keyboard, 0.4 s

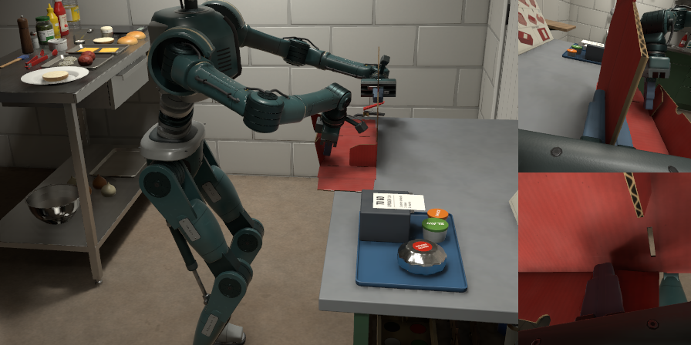R 173 728 1762, -8 91 40, -22 37 -90, 0. L 343 625 1921, -18 6 -98, -98 2 18, 2. Base. Camera 757, -2 41 91, 100 4 0

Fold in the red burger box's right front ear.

R> d13 s20 l2 L> a1 s1 x2
